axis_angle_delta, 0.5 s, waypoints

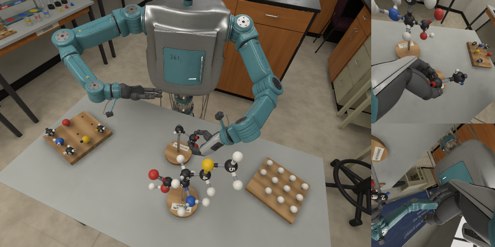R 388 -85 260, 22 96 19, -85 29 -45, 43, tips 15 18 125, 23 75 126, 7 76 126. L 507 86 163, -65 -58 -49, -74 32 59, 28, tips 15 -25 124, 24 -68 126, 7 -68 125. Base. Camera 951 66 779, -64 -3 -77, -10 99 5

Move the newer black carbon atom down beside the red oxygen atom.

right position: 0.0 0.0 0.0; rotation: -0.86 0.48 -0.14 0.2; gripper: 4.3; thumb: 0.0 0.0 0.0; index: 0.0 0.0 0.0; middle: 0.0 -0.1 0.0
left position: -0.2 -0.5 -0.1; rotation: -0.96 0.26 0.13 3.6; gripper: 1.3; thumb: 0.1 -0.8 -0.2; index: -0.1 0.5 -0.1; middle: 0.0 0.3 -0.1
base: 0.0 0.0 0.0
